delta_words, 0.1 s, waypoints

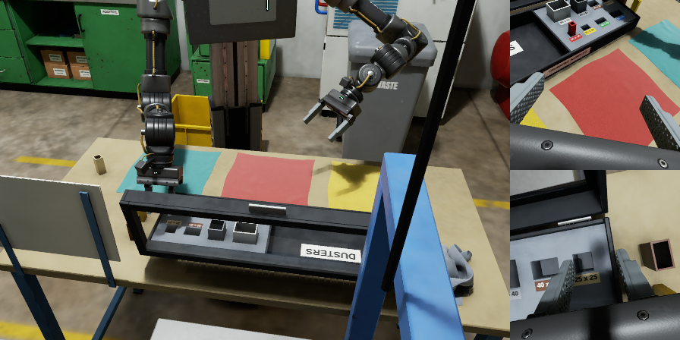R -255 769 860, -5 91 -41, -99 0 12, 48. L 191 665 1105, -70 57 -42, -52 0 85, 110. Base. Camera 884, 0 60 80, 100 0 0

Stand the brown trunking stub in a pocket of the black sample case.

R left 63 down 4 away 12 cw 1 close 3 L left 1 B500500501
